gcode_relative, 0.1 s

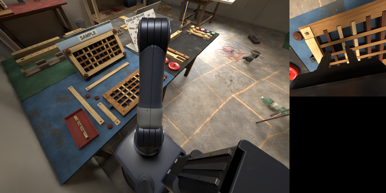R 384 -367 79, 0 0 -100, -3 100 0, 45. Base. Head -46 56. Camera -10 101 664, 39 -41 -83, -72 -69 0

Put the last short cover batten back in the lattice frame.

G91 G1 X-1.3 Y22.6 Z-0.3
